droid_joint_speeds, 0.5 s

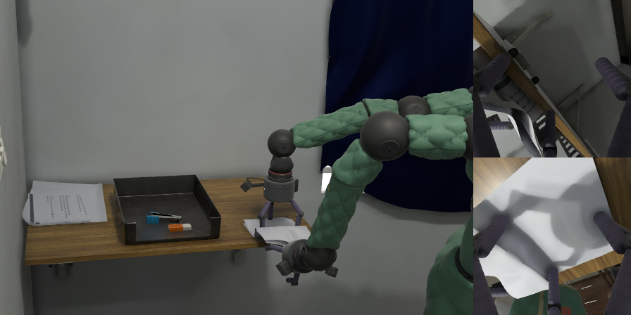R joints -25 43 57 20 -20 69 170, 598 95 860, 0 -1 -100, 70 -71 1, 101. L joints 27 15 56 89 -80 -42 98, 534 159 813, 62 -63 -47, -33 33 -88, 102. Torso joints 180. Camera -119 1610 1591, 47 -83 -30, -86 -50 4

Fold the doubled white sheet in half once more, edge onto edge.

[-0.03, -0.02, 0.03, 0.02, 0.00, -0.01, 0.03, 0.00, 0.00, 0.00, 0.00, 0.00, 0.00, 0.00, 0.00, 0.00, 0.000]
